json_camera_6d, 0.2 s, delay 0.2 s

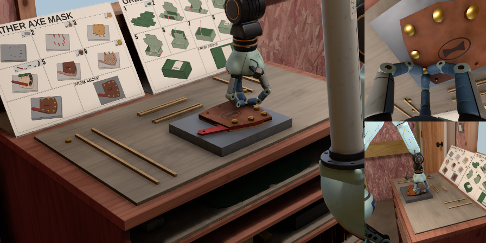R 159 -41 1535, 4 91 40, -96 -7 26, 11, tips 0 -14 130, 11 6 130, -12 7 130. Base. Camera 630, -4 -92 -40
{"arm": {"position": [0.159, -0.041, 1.535], "rotation": [-0.271, 0.398, -0.876, -0.962, -0.071, 0.265], "gripper": 0.011, "thumb": [0.000, -0.014, 0.130], "index": [0.011, 0.006, 0.130], "middle": [-0.012, 0.007, 0.130]}, "base": [0.000, 0.000, 0.000]}

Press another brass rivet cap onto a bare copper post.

{"arm": {"position": [0.159, -0.044, 1.534], "rotation": [-0.271, 0.398, -0.876, -0.962, -0.071, 0.265], "gripper": 0.024, "thumb": [0.000, -0.020, 0.131], "index": [0.018, 0.010, 0.132], "middle": [-0.017, 0.010, 0.131]}, "base": [0.000, 0.000, 0.000]}
